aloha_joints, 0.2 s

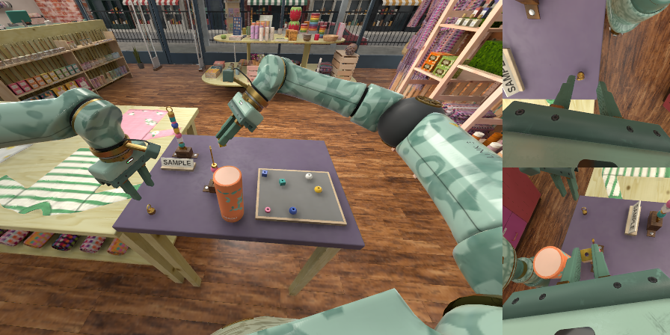R joints 92 29 -81 78 -80 81 -77, 522 -30 1199, -9 71 -70, 99 13 0, 19. L joints 111 40 -111 102 -106 93 -90, 460 198 1114, -1 0 -100, -87 49 1, 38. Torso joints 431. Base. Camera 117 -19 1472, 70 -16 -70, -23 -97 0
[1.932, 0.706, -1.941, 1.782, -1.856, 1.629, -1.564, 0.35, 1.601, 0.513, -1.416, 1.353, -1.402, 1.411, -1.351, 0.17, 0.431, 0.000, 0.000, 0.000]

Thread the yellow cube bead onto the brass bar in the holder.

[1.932, 0.706, -1.941, 1.782, -1.856, 1.629, -1.564, 0.35, 1.604, 0.495, -1.416, 1.338, -1.403, 1.411, -1.347, 0.13, 0.431, 0.000, 0.000, 0.000]
